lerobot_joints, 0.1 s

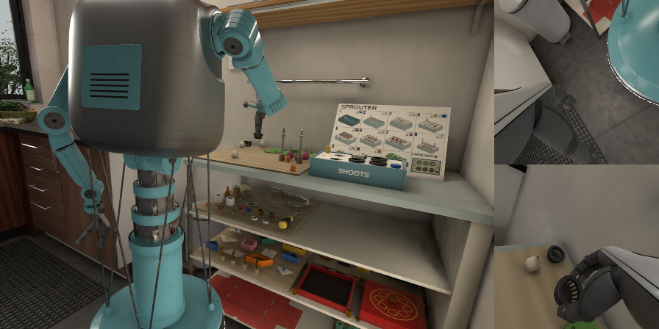R joints 58 13 -37 63 30 -65 10, 668 -140 858, 0 0 -100, 96 28 0, 47, tips 15 13 125, 24 75 125, 7 75 126. L joints -17 27 -38 58 -10 -25 49, 28 340 444, -54 17 -83, -84 -1 54, 96, tips 15 12 123, 21 -106 124, 4 -106 125. Torso joints 293. Base. Camera -650 -522 1007, 92 31 -23, 32 -95 4
{"right_j1.pos": 58.5, "right_j2.pos": 12.5, "right_j3.pos": -36.6, "right_j4.pos": 63.1, "right_j5.pos": 29.7, "right_j6.pos": -64.9, "right_j7.pos": 9.9, "right_grip.pos": 49, "right_thumb_x.pos": 15.1, "right_thumb_y.pos": 13.3, "right_thumb_z.pos": 124.6, "right_index_x.pos": 23.8, "right_index_y.pos": 75.4, "right_index_z.pos": 125.3, "right_middle_x.pos": 6.7, "right_middle_y.pos": 75.3, "right_middle_z.pos": 125.8, "left_j1.pos": -16.7, "left_j2.pos": 27.3, "left_j3.pos": -37.6, "left_j4.pos": 58.3, "left_j5.pos": -10.2, "left_j6.pos": -25.4, "left_j7.pos": 49.2, "left_grip.pos": 100, "left_thumb_x.pos": 15.2, "left_thumb_y.pos": 12.0, "left_thumb_z.pos": 123.1, "left_index_x.pos": 21.2, "left_index_y.pos": -105.7, "left_index_z.pos": 124.2, "left_middle_x.pos": 4.1, "left_middle_y.pos": -106.2, "left_middle_z.pos": 125.3, "t1.pos": 293.3, "forward.pos": 0.0, "left.pos": 0.0, "turn_left.pos": 0.0}

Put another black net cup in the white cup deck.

{"right_j1.pos": 61.0, "right_j2.pos": 13.0, "right_j3.pos": -35.8, "right_j4.pos": 66.7, "right_j5.pos": 30.6, "right_j6.pos": -70.7, "right_j7.pos": 10.8, "right_grip.pos": 34, "right_thumb_x.pos": 15.3, "right_thumb_y.pos": 25.2, "right_thumb_z.pos": 123.6, "right_index_x.pos": 23.7, "right_index_y.pos": 70.4, "right_index_z.pos": 125.2, "right_middle_x.pos": 6.6, "right_middle_y.pos": 69.0, "right_middle_z.pos": 124.4, "left_j1.pos": -16.7, "left_j2.pos": 27.3, "left_j3.pos": -37.6, "left_j4.pos": 58.3, "left_j5.pos": -10.2, "left_j6.pos": -25.4, "left_j7.pos": 49.2, "left_grip.pos": 100, "left_thumb_x.pos": 15.2, "left_thumb_y.pos": 12.0, "left_thumb_z.pos": 123.1, "left_index_x.pos": 21.2, "left_index_y.pos": -105.7, "left_index_z.pos": 124.2, "left_middle_x.pos": 4.1, "left_middle_y.pos": -106.2, "left_middle_z.pos": 125.3, "t1.pos": 293.3, "forward.pos": 0.0, "left.pos": -0.2, "turn_left.pos": 0.0}
